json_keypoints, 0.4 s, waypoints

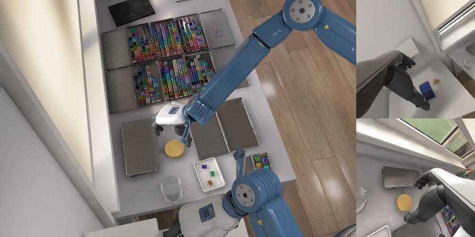R 817 -579 113, 0 1 -100, 75 -66 0, 108, tips 22 2 176, 33 131 178, 9 131 178, -14 57 94, -30 55 84. L 793 -89 426, 0 0 -100, -100 0 0, 136, tips 22 15 175, 30 -149 177, 6 -149 178, -18 -150 173, -40 -147 146. Camera 821 281 1527, -2 -55 -83, -98 19 -10
{"right": {"points": [817.2, -580.2, 232.6, 769.0, -537.5, 112.8, 865.5, -621.4, 112.4], "thumb": [21.6, 1.7, 176.4], "index": [33.4, 130.7, 177.7], "middle": [8.9, 131.0, 177.7], "ring": [-13.8, 57.1, 93.6], "little": [-30.0, 55.4, 84.4]}, "left": {"points": [793.5, -89.6, 546.2, 715.1, -89.3, 426.4, 871.4, -89.4, 426.0], "thumb": [21.5, 15.5, 175.3], "index": [29.9, -148.6, 176.9], "middle": [5.7, -149.1, 177.9], "ring": [-17.7, -149.8, 172.6], "little": [-39.8, -147.1, 145.8]}}

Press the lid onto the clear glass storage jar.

{"right": {"points": [817.0, -580.4, 207.5, 768.9, -537.8, 87.7, 865.4, -621.6, 87.3], "thumb": [21.7, 1.8, 176.4], "index": [33.3, 130.7, 177.7], "middle": [8.8, 131.1, 177.7], "ring": [-13.9, 57.4, 93.4], "little": [-29.7, 55.3, 84.5]}, "left": {"points": [793.7, -89.5, 545.2, 715.5, -89.2, 425.2, 871.8, -89.2, 425.1]}}
